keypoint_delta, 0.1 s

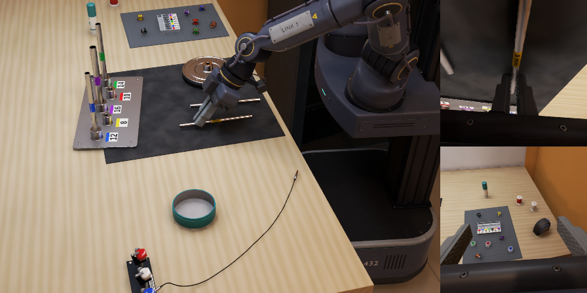R 98 615 1855, -92 40 -1, -6 -12 99, 110. L -45 922 1237, -56 82 -13, 22 0 -98, 7. Camera 945, 0 63 78, 100 0 0

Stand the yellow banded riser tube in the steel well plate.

R500500500500500500500500500 L495477500496499507502501494
